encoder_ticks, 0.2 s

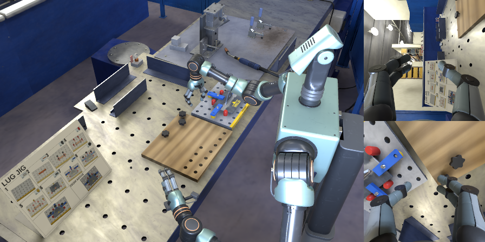R joints 34 28 76 25 -111 -51, 555 -441 117, 0 0 -100, 72 69 0, 52, tips 0 -35 146, 12 34 147, -12 34 147. L joints -15 42 117 125 -32 -85, 501 200 256, 65 -76 2, 5 2 -100, 55, tips 0 37 145, 12 -35 146, -12 -35 146. Torso joints 927. Base. Camera 168 953 1283, 24 -70 -67, -96 -29 -3
2431,2370,2909,2330,789,1466,52,0,-35,146,12,34,147,-12,34,147,1877,2530,3374,3466,1688,1081,55,0,37,145,12,-35,146,-12,-35,146,927,0,0,2048

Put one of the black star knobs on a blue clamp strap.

2473,2272,2865,2235,797,1349,52,0,-35,146,12,34,147,-12,34,147,1876,2531,3375,3464,1688,1082,56,0,37,145,12,-36,146,-12,-36,146,927,0,0,2048
